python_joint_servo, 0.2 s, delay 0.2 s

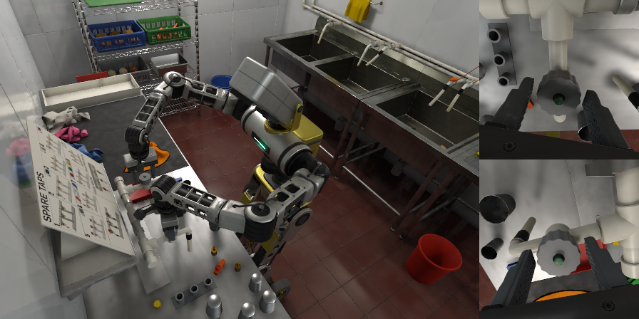R joints 110 35 -114 86 -72 79 138, 504 -188 228, 0 0 -100, 100 -4 0, 56. L joints 100 22 -99 80 -80 87 -137, 502 82 228, 0 0 -100, -25 -97 0, 56. Torso joints 428. Base. Camera 643 662 1095, -41 -61 -68, -86 51 7
right.servo_j([1.928, 0.608, -1.997, 1.496, -1.263, 1.386, 2.405])
right.gripper.move(0.056)
left.servo_j([1.752, 0.378, -1.729, 1.397, -1.389, 1.510, -2.390])
left.gripper.move(0.056)
torso.move(0.428)
base.move(0.000, 0.000, 0.000)

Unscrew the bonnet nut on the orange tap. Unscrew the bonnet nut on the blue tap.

right.servo_j([1.928, 0.608, -1.996, 1.495, -1.263, 1.387, 2.405])
right.gripper.move(0.016)
left.servo_j([1.769, 0.372, -1.754, 1.393, -1.370, 1.495, -2.394])
left.gripper.move(0.004)
